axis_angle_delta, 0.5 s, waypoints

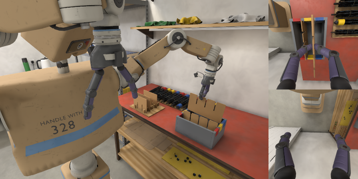R 282 33 1269, 0 0 -100, 0 100 0, 126, tips 0 -74 146, 0 74 147. L 242 690 1036, -12 -4 -99, -1 100 -3, 0, tips 0 8 145, 0 -6 146. Base. Camera 577 -154 1447, -69 61 -39, 67 74 -4

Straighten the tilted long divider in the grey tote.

right position: 0.0 0.0 0.0
left position: -0.5 0.0 -4.8; rotation: -0.03 -1.00 0.00 2.9; gripper: 0.0; thumb: 0.0 -1.7 -0.9; index: 0.0 2.5 -1.5
base: 0.0 0.0 0.0
